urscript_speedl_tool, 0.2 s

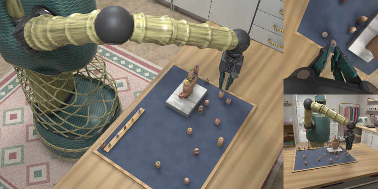R 349 1087 915, 0 100 0, -95 0 32, 13. Camera 1168, 0 79 62, 100 -1 0

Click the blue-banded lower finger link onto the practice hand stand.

speedl(in_tool([0.006, 0.000, 0.014, 0.00, 0.00, 0.04]), a=5)
rq_move(225)
